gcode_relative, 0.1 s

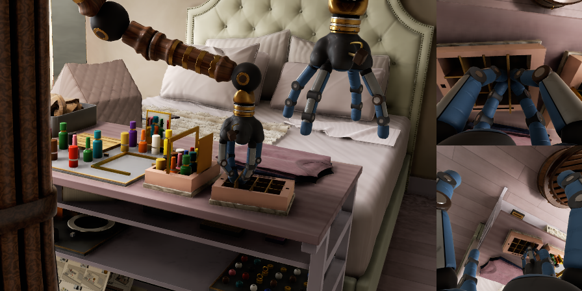R 414 -502 326, 0 0 -100, 0 100 0, 195, tips 0 -110 179, 109 0 179, 0 109 179, -109 0 179. L 573 -155 73, -1 -1 -100, -92 39 1, 9, tips 0 14 178, 14 -2 178, 1 -15 179, -14 2 177. Base. Camera -594 -1002 553, 76 60 -26, 63 -77 6

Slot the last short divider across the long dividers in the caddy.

T2 G91 G1 X0.0 Y0.1 Z3.7 A0.0 B0.0 C0.0 S27.5
T2 M100 (thumb) 0.0 8.4 0.3
T2 M100 (index) 8.4 0.7 0.3
T2 M100 (middle) -0.2 -7.9 -0.2
T2 M100 (ring) -8.6 -0.1 0.7
